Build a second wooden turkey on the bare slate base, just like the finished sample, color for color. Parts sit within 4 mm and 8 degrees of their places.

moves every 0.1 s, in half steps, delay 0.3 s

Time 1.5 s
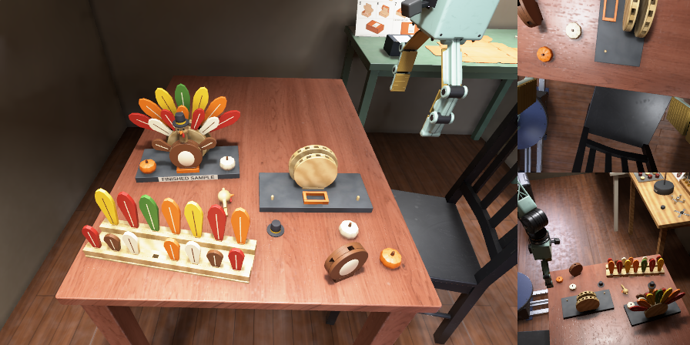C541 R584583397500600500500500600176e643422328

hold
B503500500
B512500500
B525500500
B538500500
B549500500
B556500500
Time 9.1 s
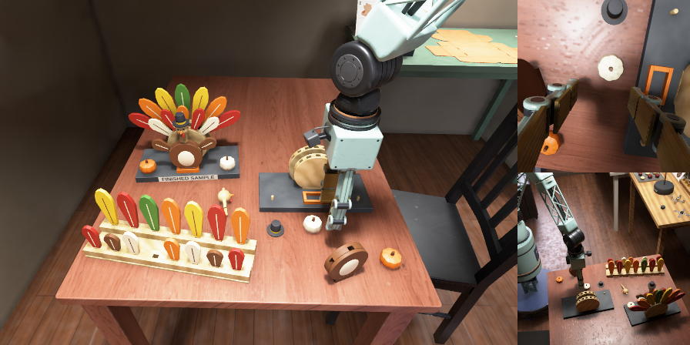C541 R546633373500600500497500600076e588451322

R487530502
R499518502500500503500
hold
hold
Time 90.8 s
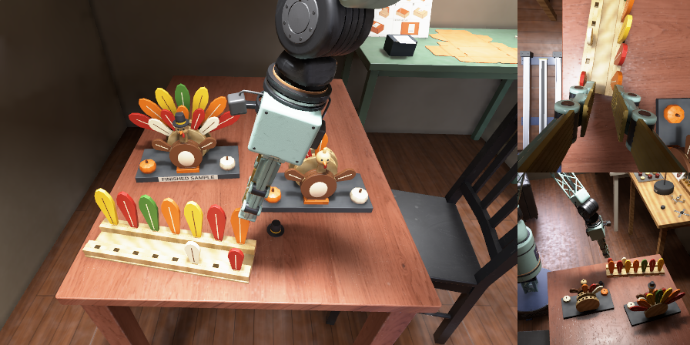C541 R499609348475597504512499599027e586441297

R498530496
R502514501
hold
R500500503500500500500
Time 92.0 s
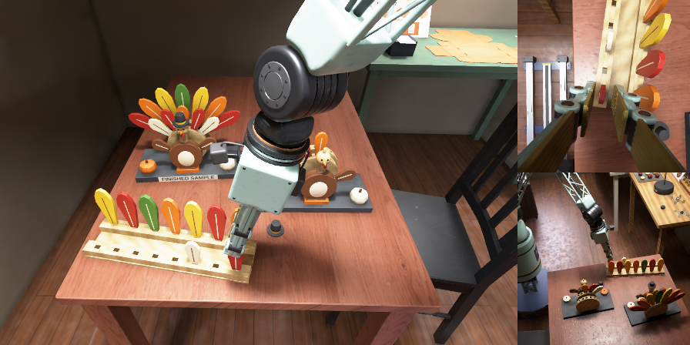C541 R494624341474597504514500599027e574447299

hold
hold
R500500500500500500473
R500500500
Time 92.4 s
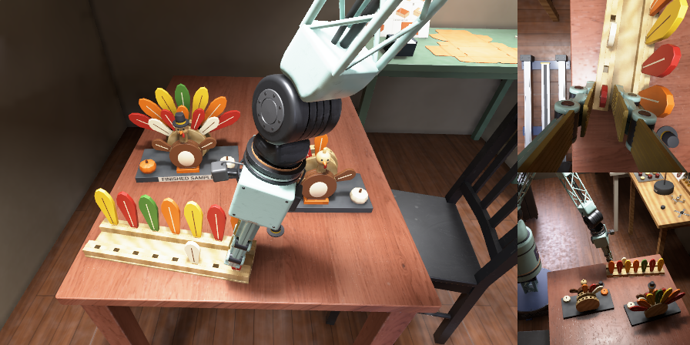C541 R493632340474597504514500599027e570451302

hold
hold
hold
hold
R500496500
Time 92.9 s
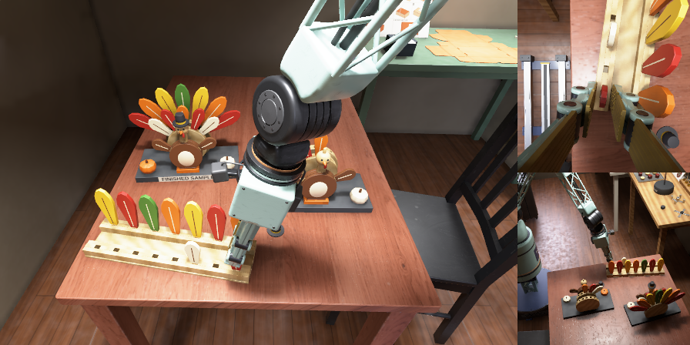C541 R494632340474597504514500599017e570451302

R500474500
R503446500
R514424505499500502500
R528418511499498504500
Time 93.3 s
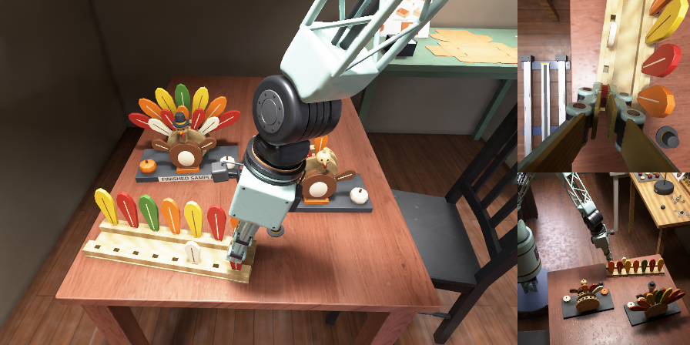C541 R494631340474597504514500599007e570451302

R550422522499496507500
R569430531499496507500
R581440541501496508500
R582446546501496508500
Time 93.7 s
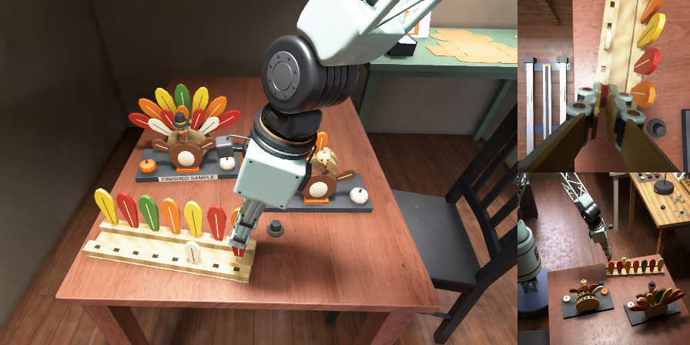C541 R496618342473596504514500599007e580444297

R583452551501496508500
R584456553501496508500
R585460558499494510500
R583462563501494511500
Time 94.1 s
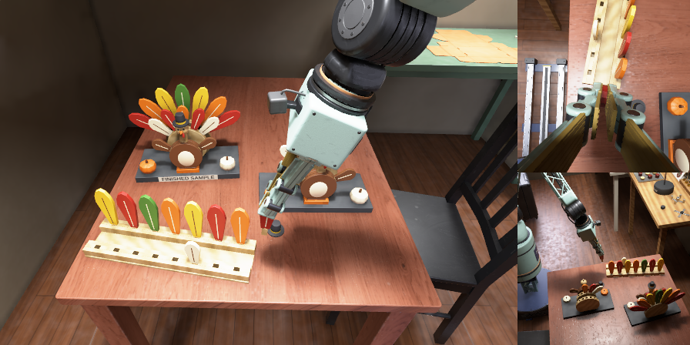C541 R512604349465594503511500599007e599436295

R581466566499494510500
R580468567502496510500
R577472573502496510500
R574474576502496510500
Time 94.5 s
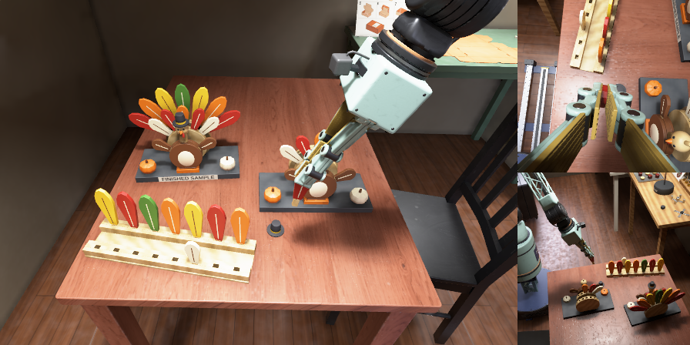C541 R529595361456590502507501600007e614432296

R572478582501496508500
R568482583502496510500
R564490588502496510500
R557500593502496510500
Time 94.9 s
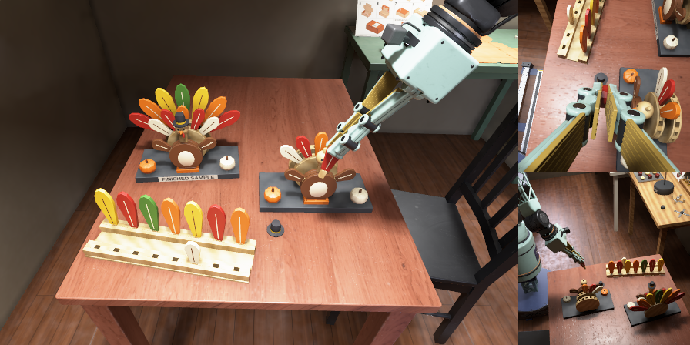C541 R545589375449586501503501600007e624431301

R544518595501496508500
R529536589501498508500
R506554566502500507500
R488560540505500507500
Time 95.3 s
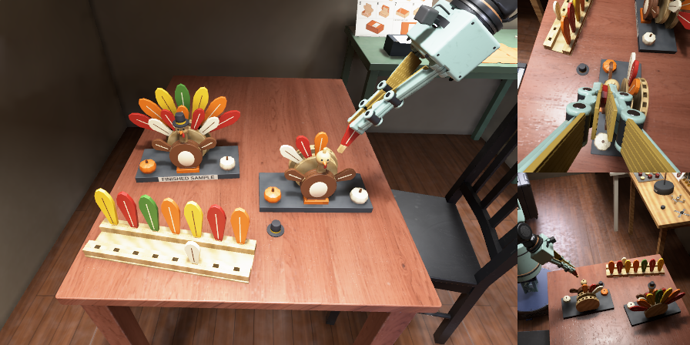C541 R558586393442582499499501600007e631435313

R481554518
R485540505503502503500
R490520499
hold
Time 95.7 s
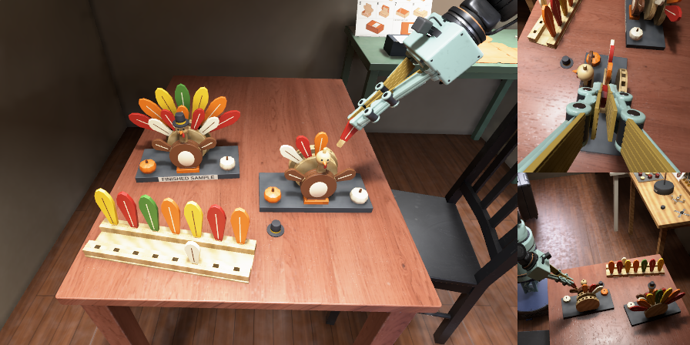C541 R561595407438578496496501600007e631443330

hold
hold
R496510499
R490520499
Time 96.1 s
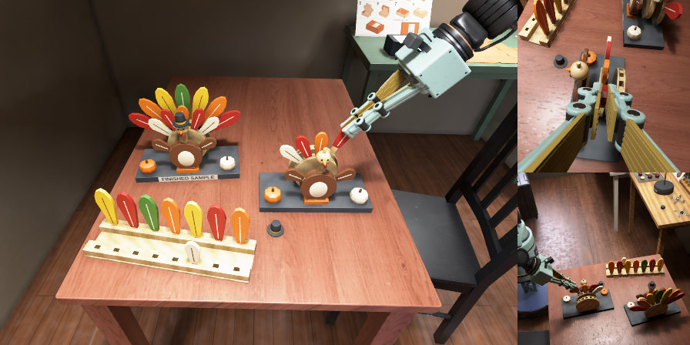C541 R559600408437577498497500600007e630445334

R487522499
R487514499
R491512498
R493516499
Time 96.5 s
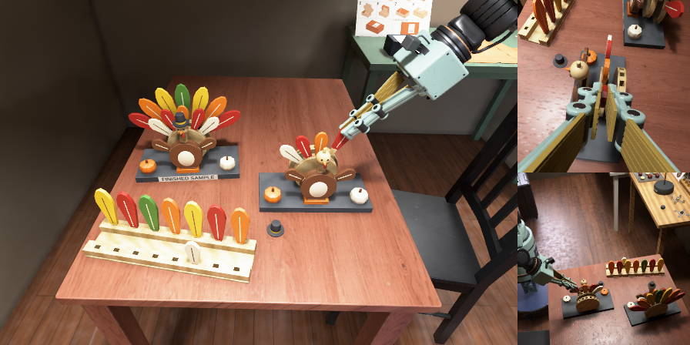C541 R558602408437578498497500600007e629446335

R493522499
R490524499
R493518499
hold
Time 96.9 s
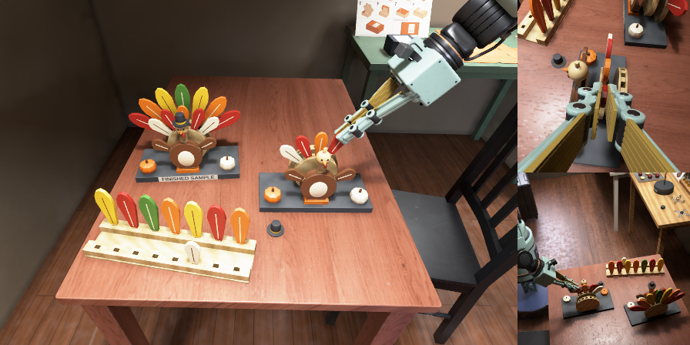C541 R556605408437578498497500600007e627448337

hold
R497502500500500497500
hold
hold
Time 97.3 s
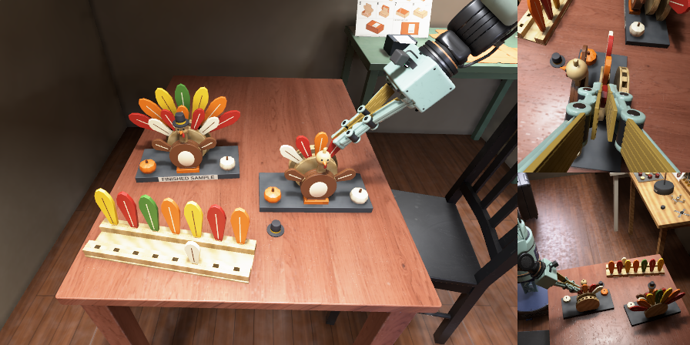C541 R555608408436577498497500600007e626449339

R498504499500500500517
R498504499500500500500
hold
hold
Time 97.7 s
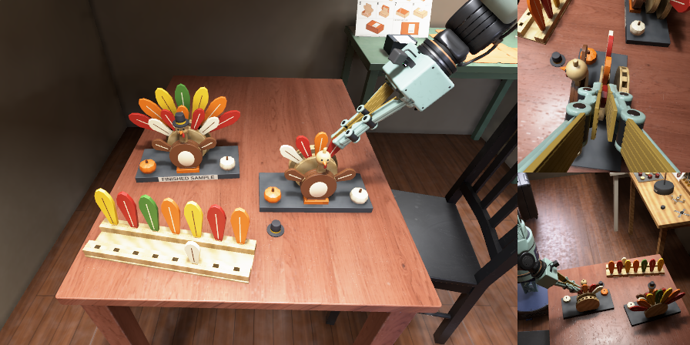C541 R555608408437578498497500600007e626449339

R500500500
hold
R503494500
R513474501
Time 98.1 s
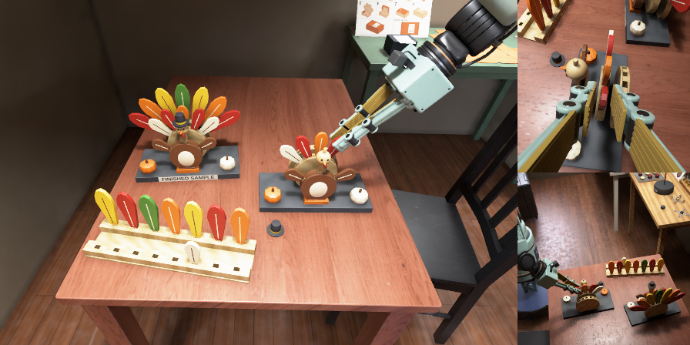C541 R554609408437578498497500600024e626449339

R518448497
R506432484500500497500
R482434466500502494503
R448454447499504492500
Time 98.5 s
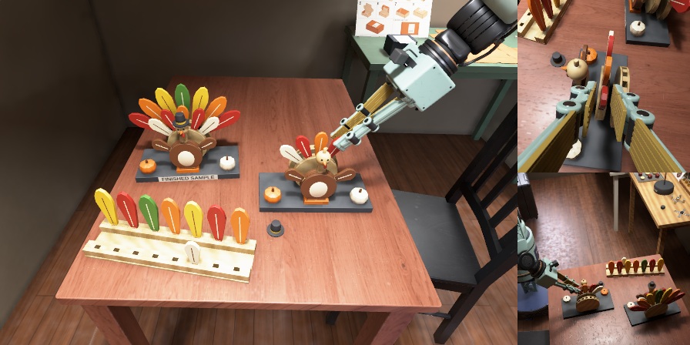C541 R555607408437578498497500600024e626448338

R425476437498504490500
R412494433498502490500
R412500436499502489500
R414506435499504489500
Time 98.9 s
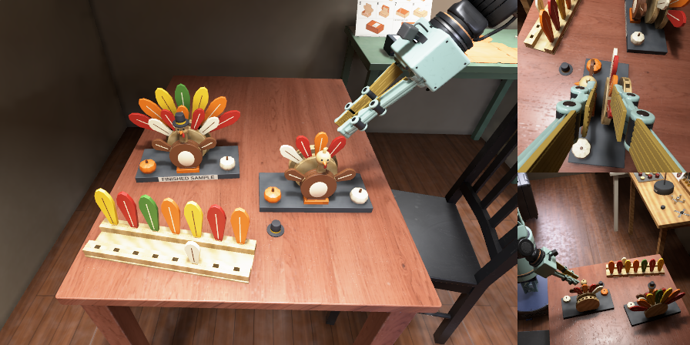C541 R552594401440580499499500600024e626441324

R412510436499504489500
R412512436498504490500
R411512438498504490500
R412516439499506489500
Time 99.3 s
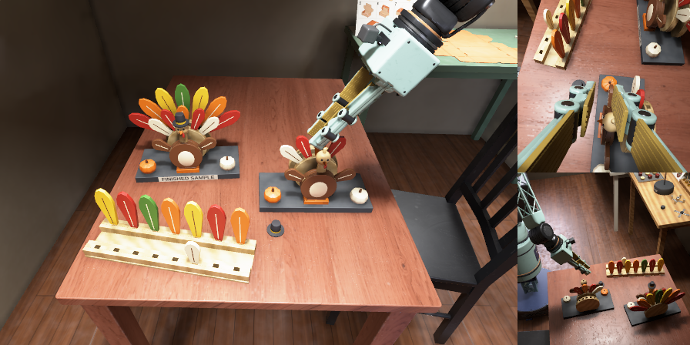C541 R534594388447585500501501600027e616438314

R412518439499506489500
R412520439501504490500
R412522439499504492500
R414526438498504490500
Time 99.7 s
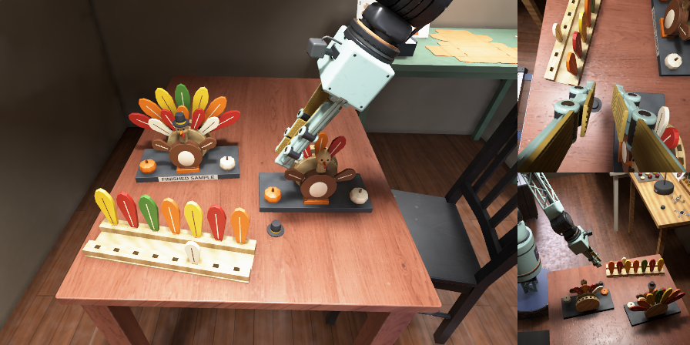C541 R516597375455589501505501600027e605438307

R414528440498504490500
R414532440498504490500
R415536442499504492500
R418544444498504493500
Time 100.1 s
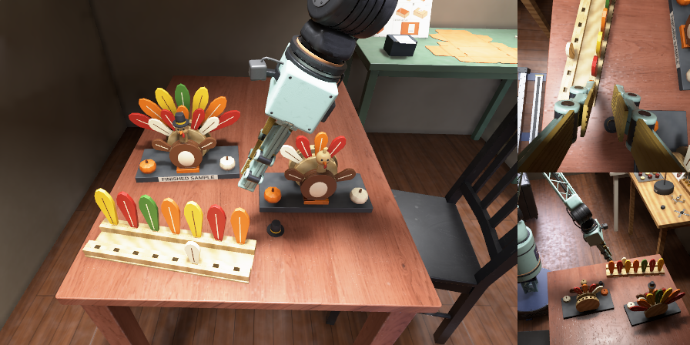C541 R498601362463593503509500600027e592441303

R426550448500504494500
R442554460500504497500
R458554472500502497500
R479546487
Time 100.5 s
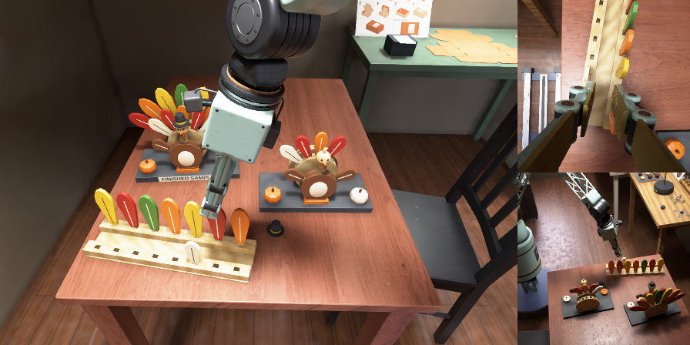C541 R480609350471596503512500599027e576447300

R492538493
R501520498
R502508501
hold
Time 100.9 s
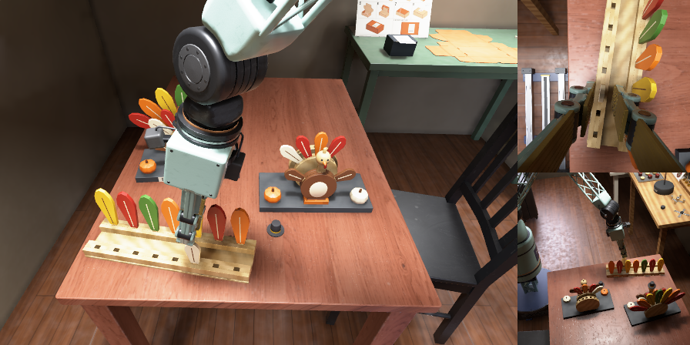C541 R471620344476597504514500599027e564454299

hold
R502522501
R502540501
R500548503
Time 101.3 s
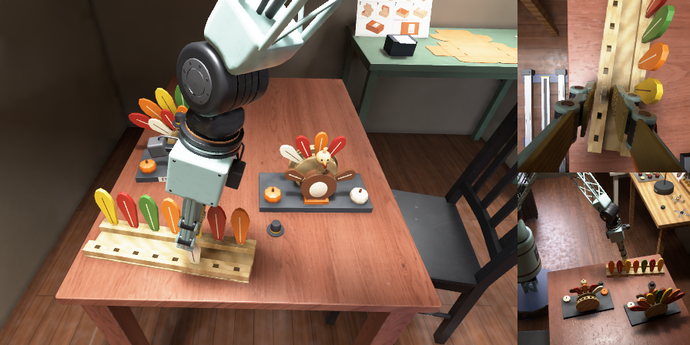C541 R471623344474597504514500599027e563455300

R500534500
R500520500
hold
hold
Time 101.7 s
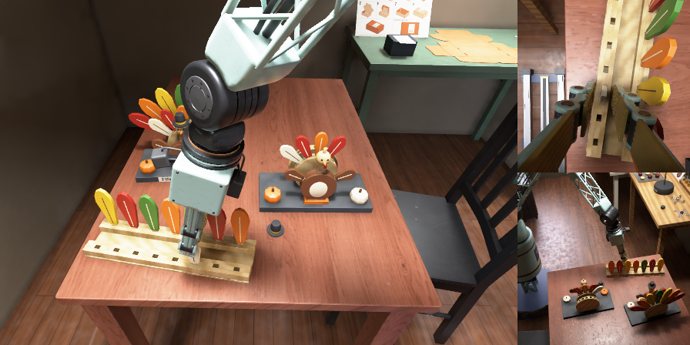C541 R471629344475597503514500599027e559458302

R500498500500500500473
hold
hold
hold
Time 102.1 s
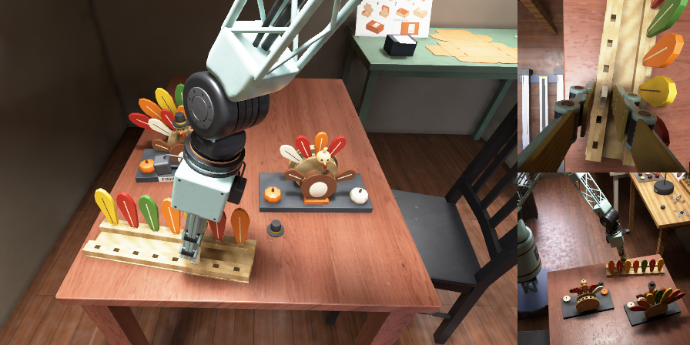C541 R471632344474597504514500599027e558459303

hold
hold
R500496500
R500472500
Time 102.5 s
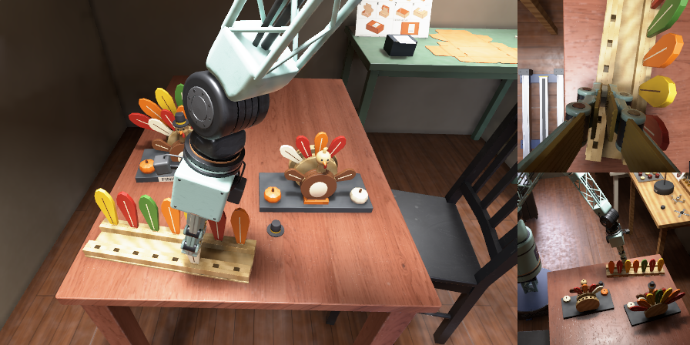C541 R471632344474597504514500599007e558459303

R503444500
R518424500500500503500
R540422500501500508500
R568430504499498513500
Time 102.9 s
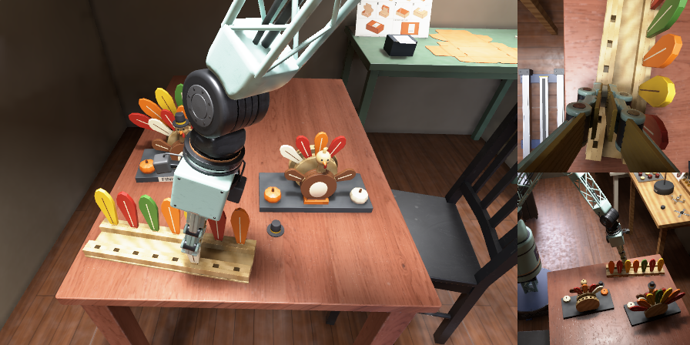C541 R471630344474597504514500599007e559458302

R588442508500496516500
R592458514500496516500
R586468514499496513500
R579478516498496511500
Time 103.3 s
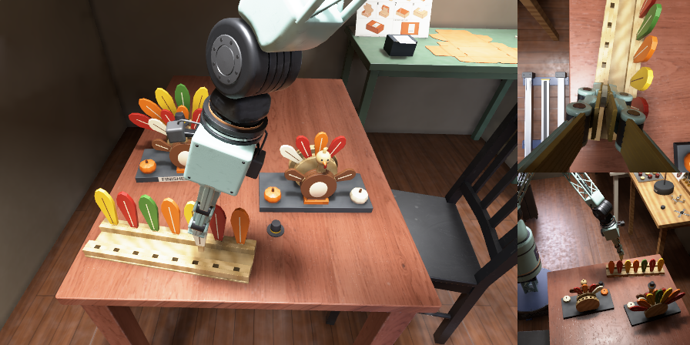C541 R479614344469595505514500599007e573447298

R575482518498496511500
R572484521499496513500
R574488522501496511500
R577490525499498513500
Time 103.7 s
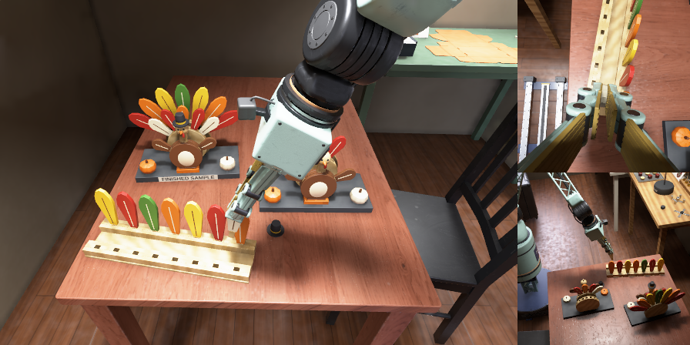C541 R497607347458590504511501599007e591439297

R580488530501498514500
R580490536501496517500
R583492538501494517500
R581496544501496517500
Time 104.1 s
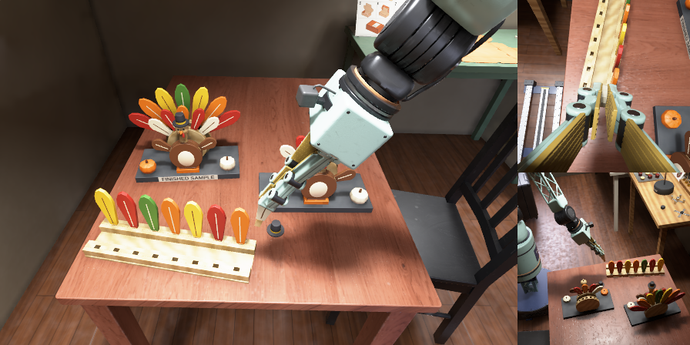C541 R512603351448585503509502600007e603435299

R578498544501496517500
R575500547501496517500
R576502550500496518500
R576502556500496518500
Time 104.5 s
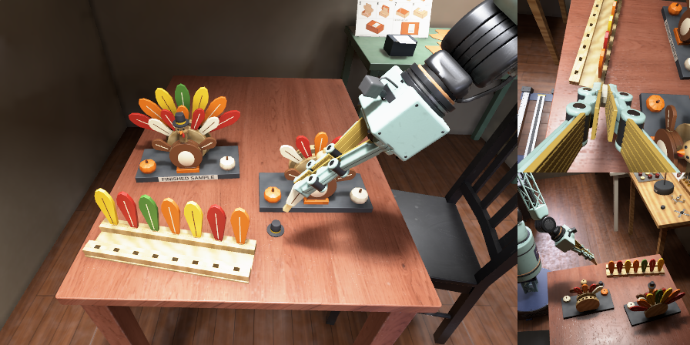C541 R529601360437578502506502600007e615434305

R573504562500496518500
R575506569500496518500
R576512574500496518500
R575514582501496520500
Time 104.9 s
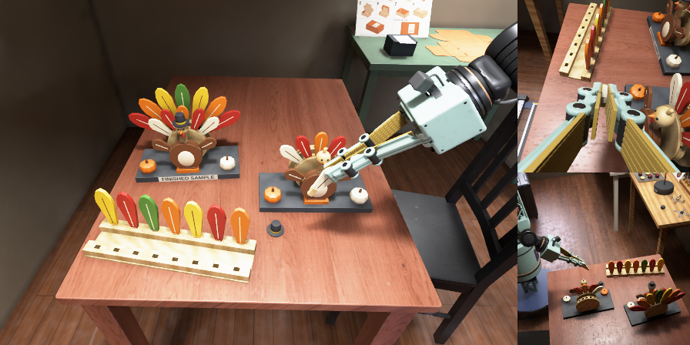C541 R545601370427568501503501600007e625438318

R570518588501496520500
R563522589501496517500
R552526586501498514500
R538526578502500513500
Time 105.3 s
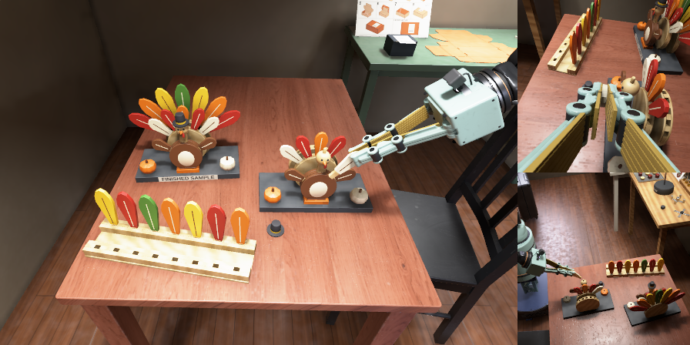C541 R561602385418557499500501600007e637446337

R521526561502502510500
R503526540500502506500
R491520519500502503500
hold
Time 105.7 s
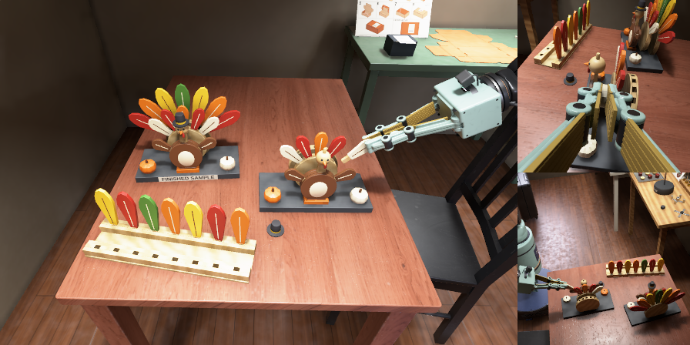C541 R572606403412548497496501600007e647459355

R497504500
hold
hold
R490506499
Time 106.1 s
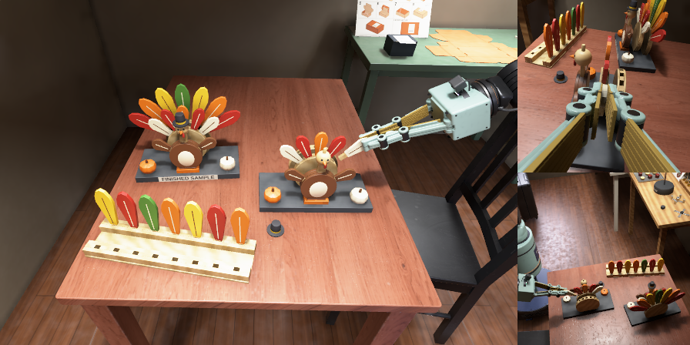C541 R572610408411545497497500600007e648465362

R484512500
R482512500
R484508500
R486508498
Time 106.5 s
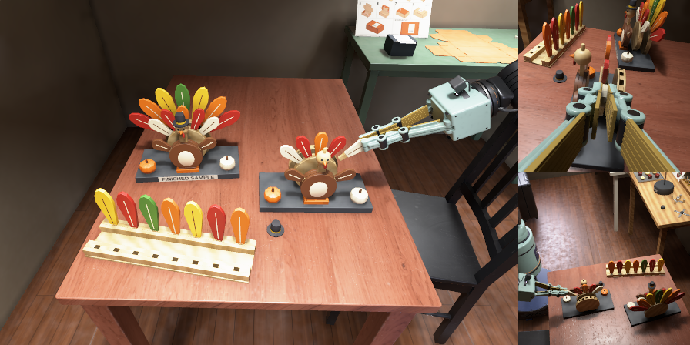C541 R572611408411545497497500600007e647465362

R486512498
R484516500
R482518500
R487512499
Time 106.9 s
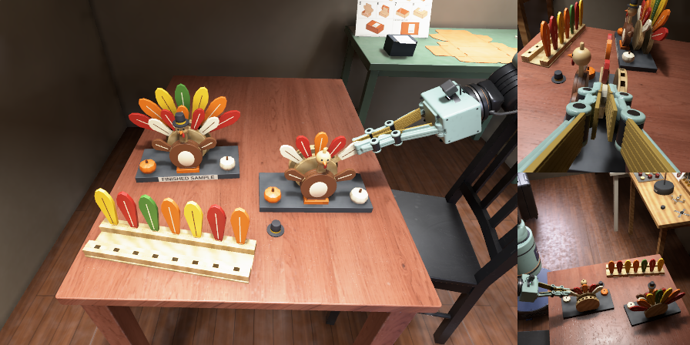C541 R568613408411546497497500600007e645466363

R496504499
hold
hold
R497502500500500500517
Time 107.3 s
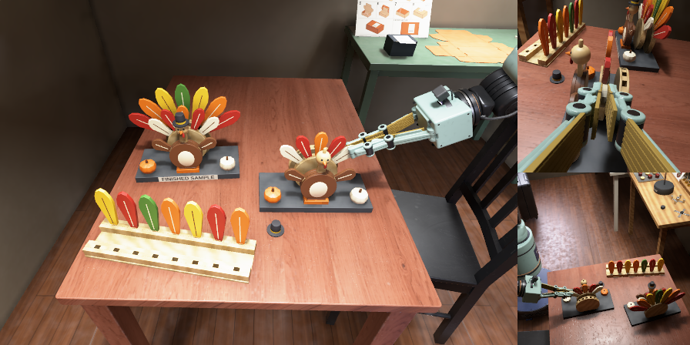C541 R565616408411545497497500600007e643469365

hold
hold
hold
hold
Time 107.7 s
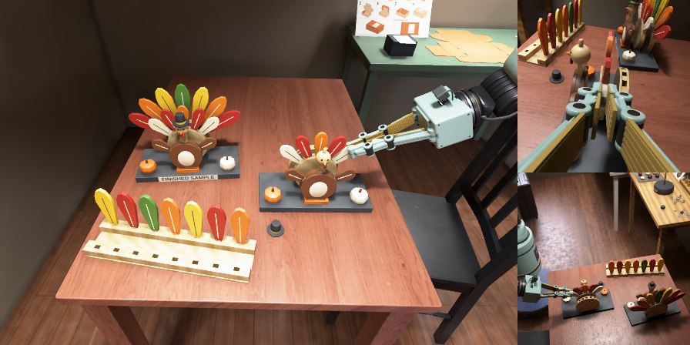C541 R565616408411545497497500600007e643468365

hold
R513490501
R536470502
R542444497500500497500
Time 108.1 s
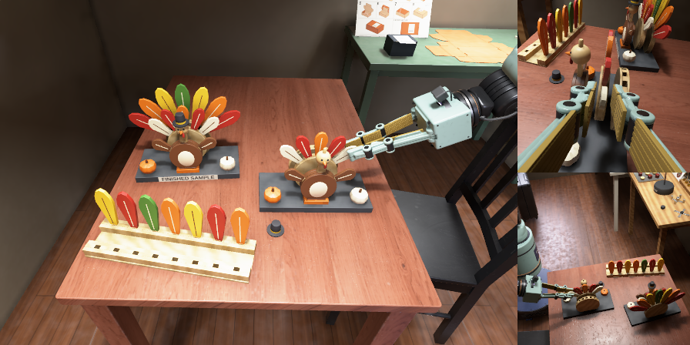C541 R565616408411545497497500600024e642469365

R532424488500500494500
R491424476499500492503
R444440470499502489500
R406462465499502486500
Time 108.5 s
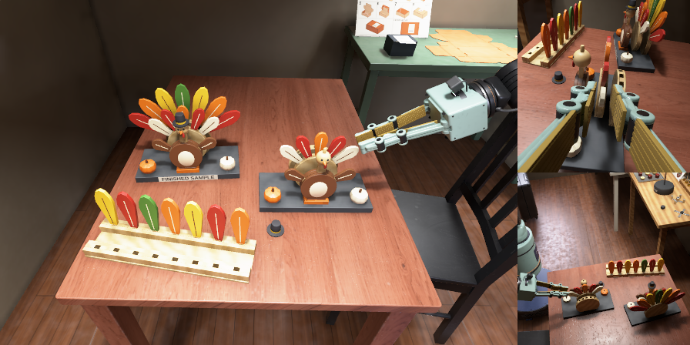C541 R571608408411546498498500600024e646464361

R391472463499502486500
R391480466499502486500
R390486467499504486500
R390488468499504486500
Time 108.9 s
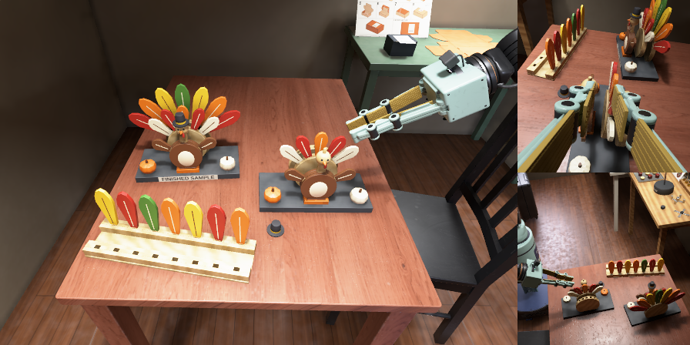C541 R559597402416554499499501600027e639451345

R390490468500504484500
R389494469500504484500
R389494469502504486500
R389496469500506484500
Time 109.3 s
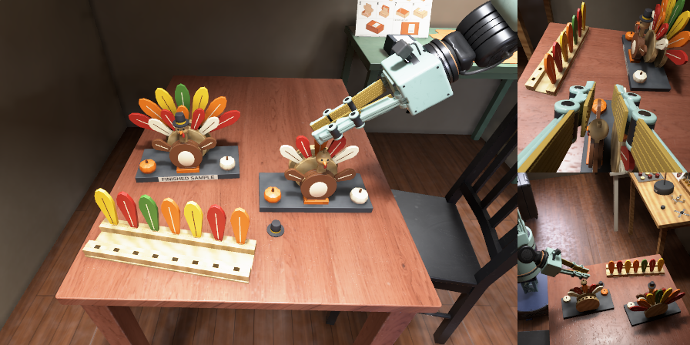C541 R536594395422562500501502600027e625445332

R389496469500506484500
R389500469500504484500
R389502469500504484500
R388502471500506484500
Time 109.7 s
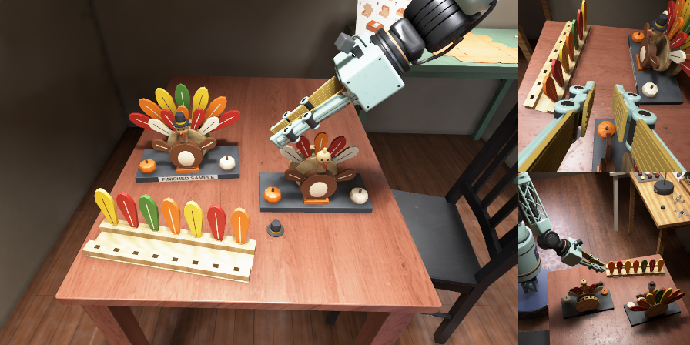C541 R513593388430571501504502600027e611443322

R388502471502506486500
R388504471502504486500
R388506471502504486500
R388508473501504487500
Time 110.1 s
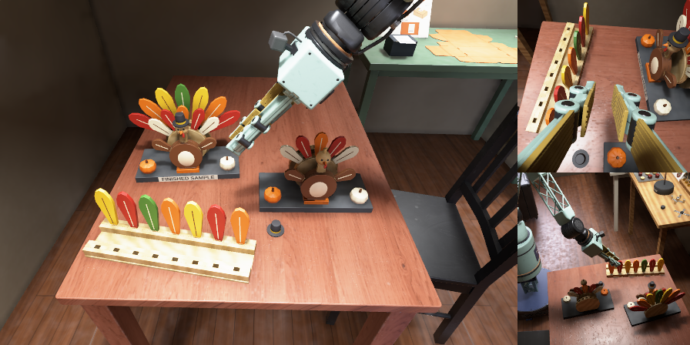C541 R491594382440580503508502600027e597444315

R388510471501504487500
R389514472499504489500
R389516469501504490500
R390522470501504490500
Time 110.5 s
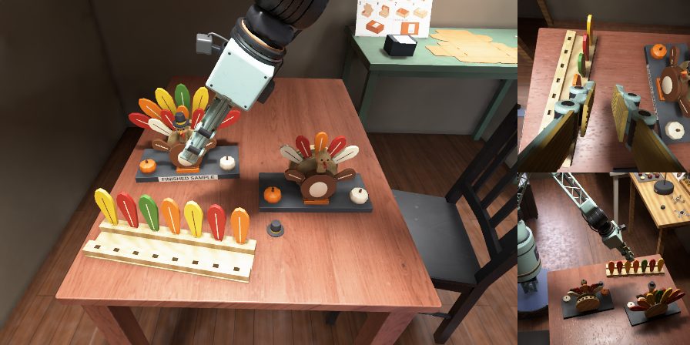C541 R468595376450586504510502599027e582449312

R393528470502502491500
R405536475501502493500
R424544481500502497500
R450544488500502500500
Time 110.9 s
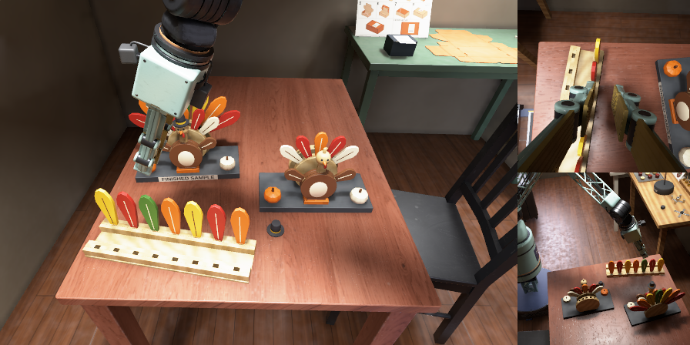C541 R445599370459591505513501599027e565458310

R476544495502500501500
R493530496
R500514500
hold
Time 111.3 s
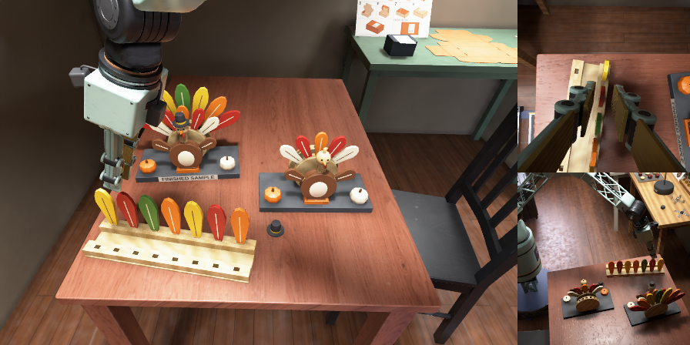C541 R431608367464593505514500599027e550469310

hold
hold
R502524501
R502546501
